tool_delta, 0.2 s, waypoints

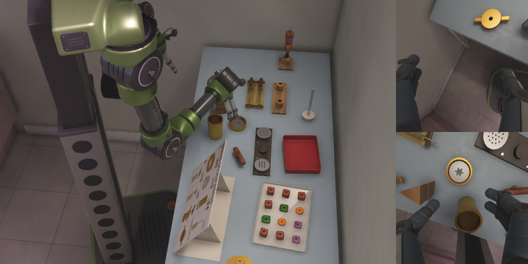R 61 1525 1404, 14 99 5, 36 0 -93, 73, tips 0 -46 146, 12 45 147, -12 45 147. L -163 1444 1629, 31 88 37, 26 29 -92, 126, tips 0 75 145, 12 -74 147, -12 -74 147. Base. Camera 2409, -3 76 64, 100 3 0

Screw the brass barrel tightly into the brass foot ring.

R453502473509516463501t500500500i500501500m500500500 L500500500500500500500 B500500500
